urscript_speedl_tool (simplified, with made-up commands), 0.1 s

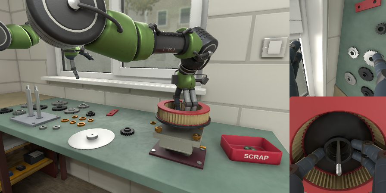R 137 169 536, 0 100 0, 25 0 -97, 46, tips 0 -32 145, 12 32 147, -12 32 147. L -347 27 915, 28 72 63, -32 69 -65, 126, tips 0 75 145, 12 -74 147, -12 -74 147. Base. Camera 315, 0 21 98, 100 -2 0

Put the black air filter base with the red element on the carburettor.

right: speedl(in_tool([0.000, -0.003, 0.021, 0.00, 0.00, 0.00]), a=5)
right: rq_move(191)
right: set_thumb([0.000, 0.000, 0.000])
right: set_index([0.000, 0.000, 0.000])
right: set_middle([0.000, 0.000, 0.000])
left: speedl(in_tool([0.000, 0.000, 0.000, 0.00, 0.00, 0.00]), a=5)
left: rq_move(0)
left: set_thumb([0.000, 0.000, 0.000])
left: set_index([0.000, 0.000, 0.000])
left: set_middle([0.000, 0.000, 0.000])
set_base([0.000, 0.000, 0.00])
